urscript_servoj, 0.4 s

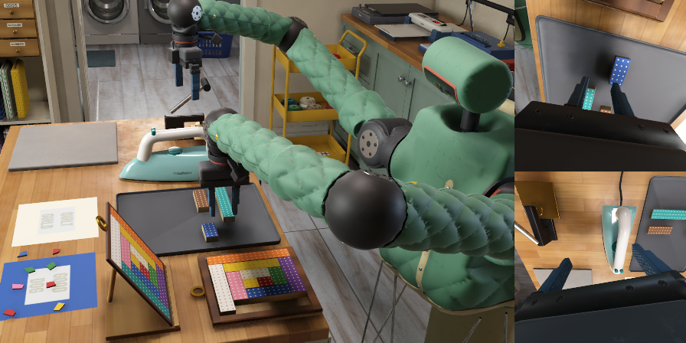R joints 8 107 17 113 -64 105 -152, 527 -568 1134, 0 0 -100, 0 100 0, 110. L joints 113 9 -97 106 111 -82 -11, 579 -210 960, 0 1 -100, 97 -26 0, 41. Torso joints 477. Camera 1068 862 1669, -42 -78 -46, -89 46 3
servoj([0.1414, 1.8715, 0.2981, 1.9697, -1.1136, 1.8373, -2.6553]) # right
rq_move(0) # right
servoj([1.9735, 0.1583, -1.6872, 1.8451, 1.9374, -1.4238, -0.1990]) # left
rq_move(159) # left
set_torso([0.477])

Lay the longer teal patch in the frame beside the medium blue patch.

servoj([0.1399, 1.8723, 0.2987, 1.9718, -1.1132, 1.8348, -2.6533]) # right
servoj([1.9734, 0.0113, -1.6679, 1.7761, 1.9437, -1.4051, -0.1205]) # left
set_torso([0.478])
